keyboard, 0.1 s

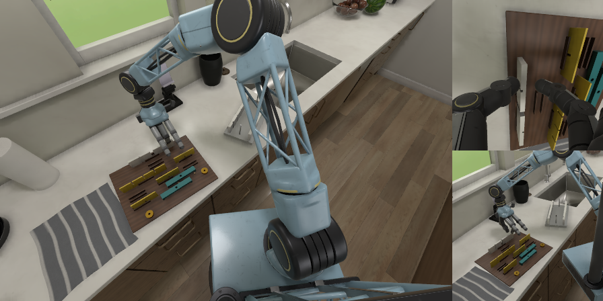R -279 678 523, 14 97 -20, 57 -24 -79, 22, tips 0 -24 176, 30 125 157, 0 21 178, -30 124 157. Camera 1676, 0 83 56, 100 0 0

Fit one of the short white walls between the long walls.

> d1 f8 s1
